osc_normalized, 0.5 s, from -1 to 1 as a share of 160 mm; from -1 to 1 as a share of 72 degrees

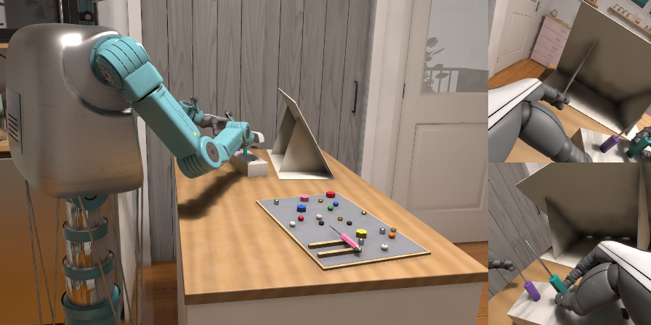R 598 27 82, 19 83 -53, 97 -24 -3, 2, tips 15 34 124, 16 57 126, 6 45 63. L 635 193 94, -8 -92 -37, -99 4 12, 96, tips 15 12 123, 21 -106 124, 4 -106 125. Base. Camera -360 -1256 463, 57 77 -27, 81 -59 2

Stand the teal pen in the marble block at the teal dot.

[-0.006, -0.022, -0.021, 0.030, -0.006, 0.000, 1.00, 0.000, 0.000, 0.000, 0.000, 0.000, 0.000, 0.000, 0.000, 0.000, 0.000, 0.000, 0.000, 0.000, 0.000, 0.000, -1.00, 0.000, 0.000, 0.000, 0.000, 0.000, 0.000, 0.000, 0.000, 0.000, 0.000, 0.000, 0.000]
